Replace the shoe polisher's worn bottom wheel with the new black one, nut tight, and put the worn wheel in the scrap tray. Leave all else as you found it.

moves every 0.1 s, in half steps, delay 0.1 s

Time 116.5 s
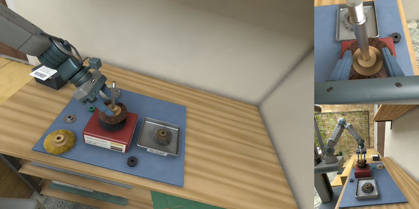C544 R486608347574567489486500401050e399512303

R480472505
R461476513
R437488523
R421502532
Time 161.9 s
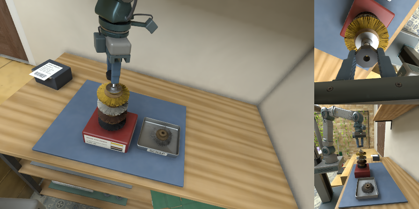C544 R484576347500600499544499410035e433498277

R499512498
R498514501
R503516501
R502516499
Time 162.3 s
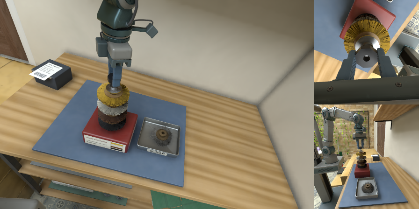C544 R485580347500600499544499410035e433498279

hold
hold
R500502500500500500500
hold
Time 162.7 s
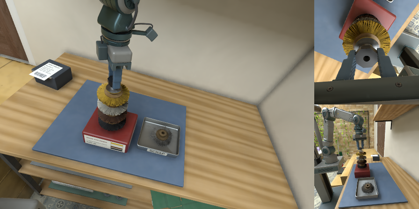C544 R485581346500600500544500410035e433498279

R500502500500508500500
R500502500500546500500
R500502500500588500500
R500502500500608500500
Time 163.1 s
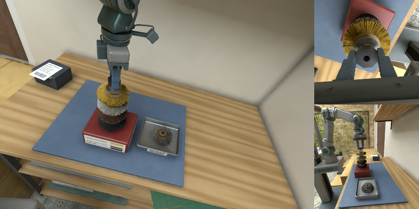C544 R485581346500600500523500403035e433498279

R500502500500612500500
R500502500499614498500
R500502500499614498500
R500502500499614498500
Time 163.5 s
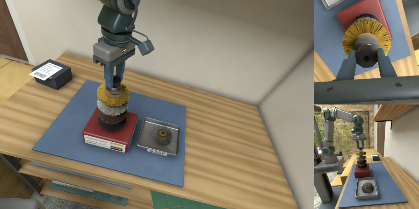C544 R485581346500600500445500416035e432499280

R500502500499614498500
R500502500499614498500
R500502500497614499500
R500502500497614499500e483504515
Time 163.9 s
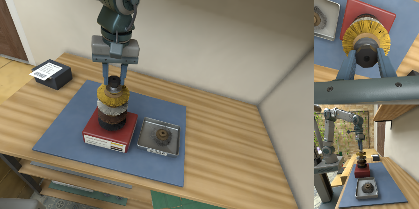C544 R485581346500600501401500484035e430499281

R500502500497614499500
R500502500497614499500
R500502500497614499500
R500502500497612499500
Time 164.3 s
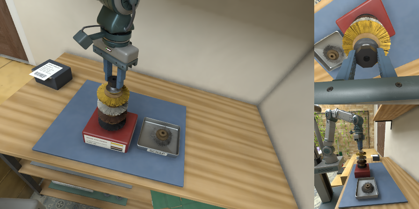C544 R485581346500600501428500570035e426499284

R500502500498612501500
R500502500498614501500
R500502500498614501500
R500502500498612501500e478510525
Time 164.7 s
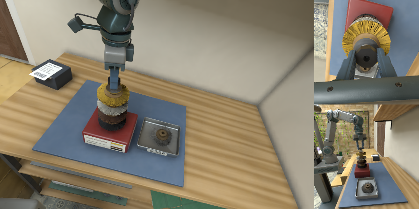C544 R485581347501600501492499600035e424500285

R500502500498612501500
R500502500498614501500
R500502500498614501500
R500502500498612501500
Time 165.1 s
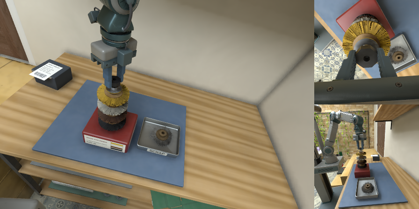C544 R484581347501600500568499573035e420502290

R500502500498612501500
R502502499499614503500e470522540
R502502499499610503500
R502502499498590501500
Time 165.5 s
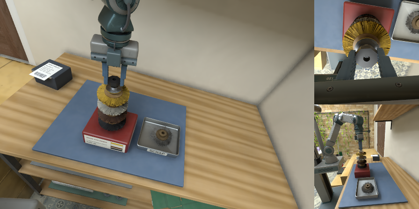C544 R484581347501600500600499500035e414505296

R502502499498564501500
R500502500498534501500
hold
hold
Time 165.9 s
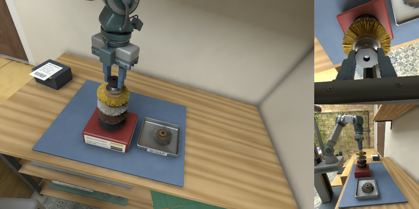C544 R484581347500600500592500461035e410508301

R502502499500500500515
hold
hold
R500500500
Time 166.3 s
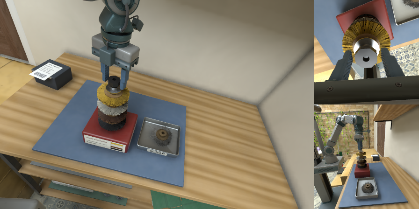C544 R485581347501600500592500461050e410508301

R498498501498492501500
R500500500499456503500
R500500500501414502500
R501498497503392501500
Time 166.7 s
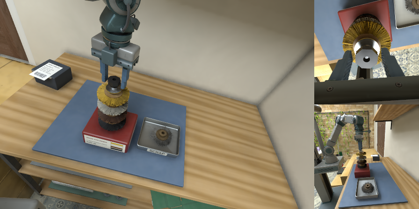C544 R485582347499600500598500482050e411508300

R499498498500388500500
R498500501500390500500
R499500503500390500500
R500500500501388502500
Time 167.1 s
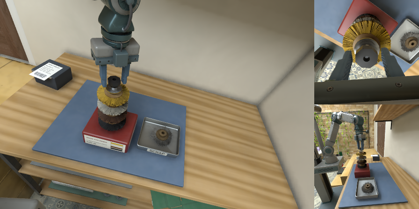C544 R484581347500600500581500559050e418503293

R500500500501388502500
R500500500501390502500
R500500500500390500500
R500498500500388500500
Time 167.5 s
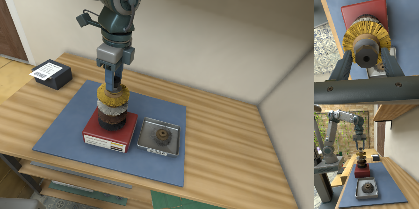C544 R484581347500600500513500599050e423501288

R500500500500388500500
R500500500501390502500e510498489
R500500500501390502500
R500500500500388500500
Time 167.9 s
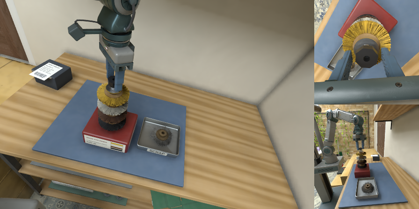C544 R485581346500600500437500577050e426500285

R500498500500388500500
R500500500501390502500
R500500500501390502500
R500500500500388500500
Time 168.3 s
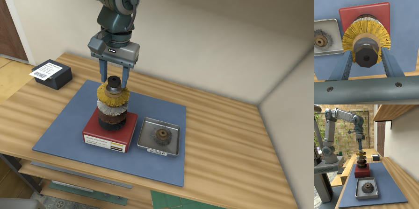C544 R485581347500600500400500507050e429499283

R500500500500388500500
R500500500500388500500
R500500500501390502500
R499498498501390502500
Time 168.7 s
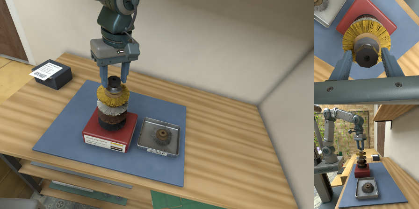C544 R485581347500600500427500432050e431499281

R500498500500388500500
R500500500500388500500
R500500500501392502500
R500500500501412502500
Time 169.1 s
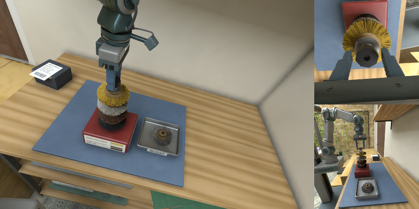C544 R485581347500600500499500400050e433499280

R500500500502438499500
R500500500502466499500
R500500500500488500500
R500500500
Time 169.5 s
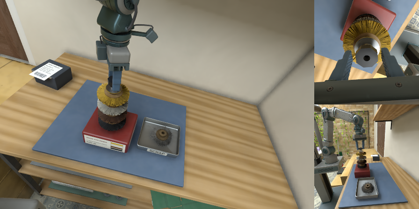C544 R485581346500600500538500407050e434498279

R500500500500500500460
R499500498500500500460
R500500500500500500465
hold
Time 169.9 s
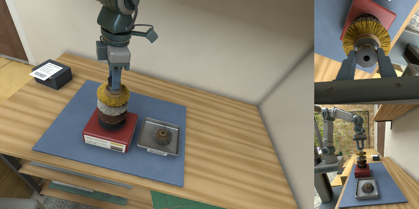C544 R485581346500600500538500407035e434498279

R500500500500508500500
R500500500500546500500
R500500500500586500500e489500509
R500500500500608500500
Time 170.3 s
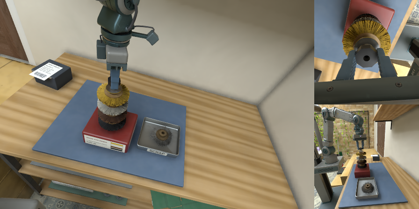C544 R485581346500600500517500401035e434498279

R500500500499612498500
R500500500500612500500
R500500500500610500500
R500500500497610499500
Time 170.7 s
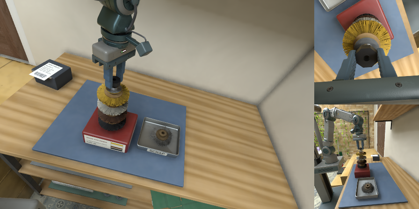C544 R485581347500600501440501420035e431498280

R500500500497612499500
R500500500497612499500
R500500500497612499500
R500500500497612499500
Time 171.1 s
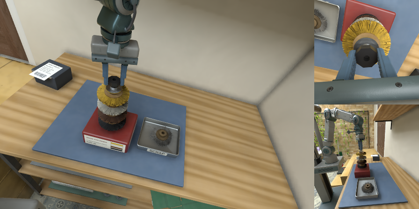C544 R485581347500600501401500489035e430499281

R500500500498612501500
R500500500498610501500e484504517
R500500500498610501500
R500500500498612501500
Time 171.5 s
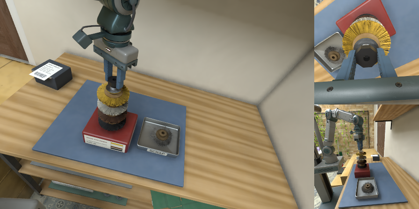C544 R485581347500600501423500564035e427499283

R500500500498612501500
R500500500498612501500
R500500500498612501500
R500500500498612501500
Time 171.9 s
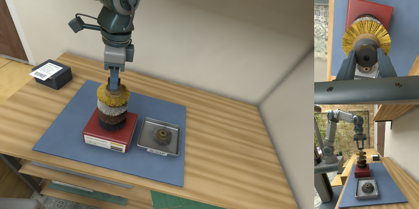C544 R485581347500600500505500600035e424500287

R500500500498612501500e479510523
R500500500498610501500
R500500500498610501500
R500500500498612501500
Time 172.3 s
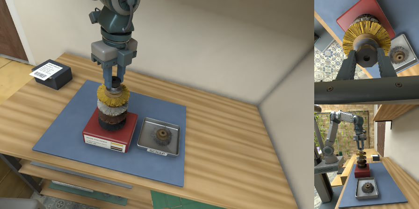C544 R485581347500600500569500573035e420502290

R500500500498612501500
R500500500498612501500e469522538
R500500500498608501500
R502500499498588501500
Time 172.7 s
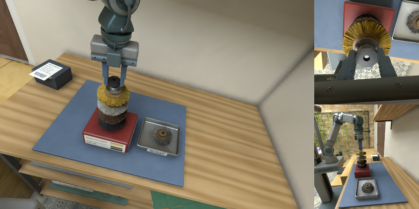C544 R484581347500600500600500499035e415505296

R502500499498564501500
R502500499498534501500
hold
R502500499498502501500
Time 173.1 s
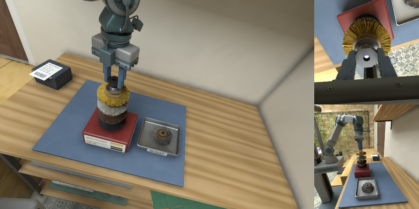C544 R484581347500600500592500461035e411508301

hold
hold
R500500500498500501515
hold
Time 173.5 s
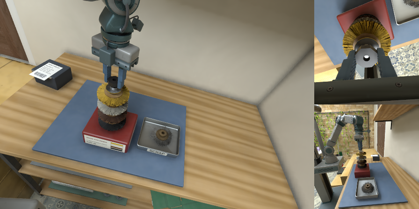C544 R484581347500600500592500461035e411508301

hold
R500500500500498500500
R500500500500492500500
R499500498500454500500
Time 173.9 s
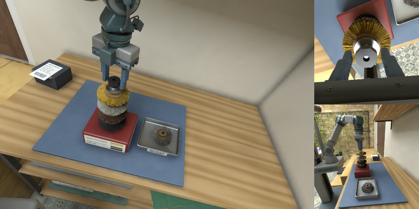C544 R485581347500600500592500462050e411508301

R500500500500414500500
R502500499501392502500
R502500499501390502500
R500500500500390500500
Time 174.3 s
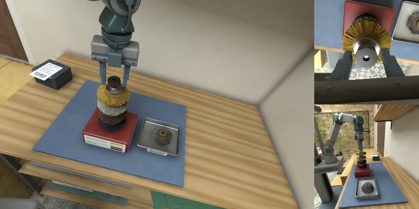C544 R485582347500600500597500522050e415505296

R497500499500388500500
R498500501501388502500
R500500500501388502500
R500498500500390500500
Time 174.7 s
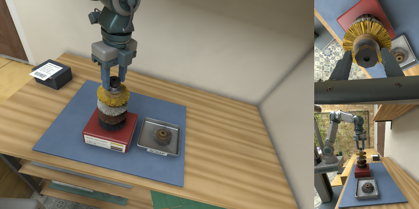C544 R485582347500600500541500591050e422501289

R500500500500390500500
R500500500501388502500
R500500500501388502500
R500498500500390500500
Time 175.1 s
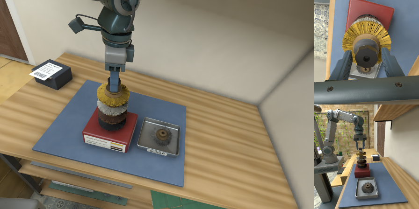C544 R485582347500600500472500596050e425500286

R498500501500390500500e507498493
R500500500501388502500
R500500500501388502500
R502500499500390500500
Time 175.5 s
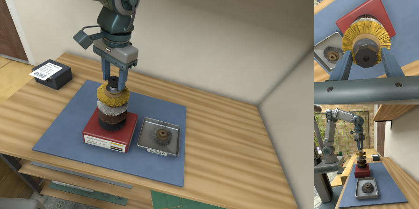C544 R484582347500600500411500545050e427499284

R500500500500390500500
R498500501500388500500
R500500500501388502500
R500500500501388502500
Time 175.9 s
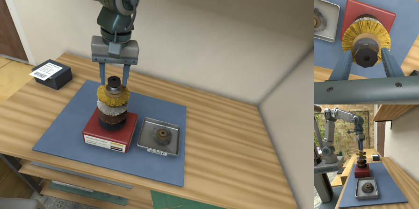C544 R484582347500600500406500466050e430499282

R500500500500390500500
R500500500500390500500
R500500500500388500500
R500498500501388502500
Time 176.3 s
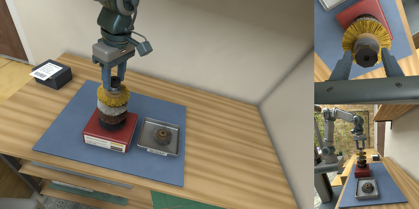C544 R485582347500600500469500405050e433499280

R500498500501392502500
R500500500500412500500
R500502500500436500500
R500500500500466500500
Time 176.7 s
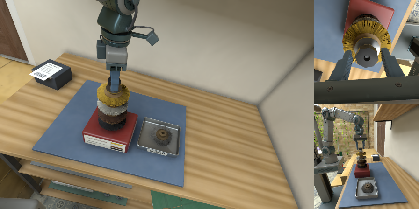C544 R485582347500600500529500404050e434498279

hold
hold
R500500500501500502460
R500500500501500502460
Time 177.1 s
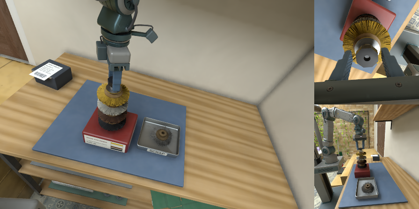C544 R485581347500600500538500407050e434498279

R499500498500500500460
R500500500500500500490
R500500500500508500490
R500500500499546498490
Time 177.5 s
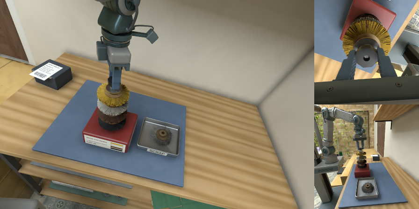C544 R485581346499600500538500407035e434498279

R500500500500586500500
R500500500499608498500e486500508
R500500500499612498500
R500500500499612498500
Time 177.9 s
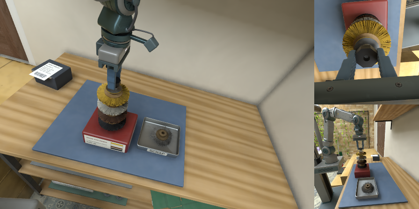C544 R485581346500600501476500403035e433498280

R500500500499610498500
R500500500497610499500
R500500500497612499500
R500502500497612499500
